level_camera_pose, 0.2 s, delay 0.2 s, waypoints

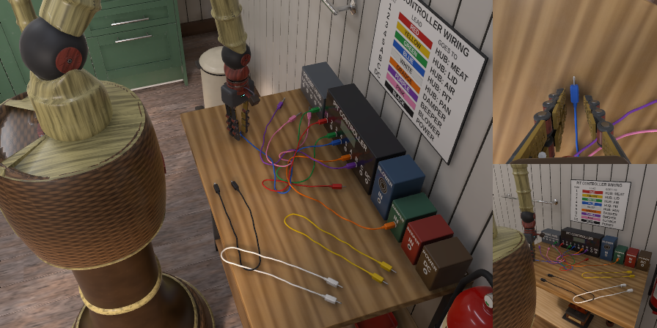R -49 1062 1205, 0 100 0, 77 0 64, 28. Base. Camera 1088, -2 71 70, 100 3 0
R488765551500600500577500564028 B500500500

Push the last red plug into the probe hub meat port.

R488766551500600500577500564000
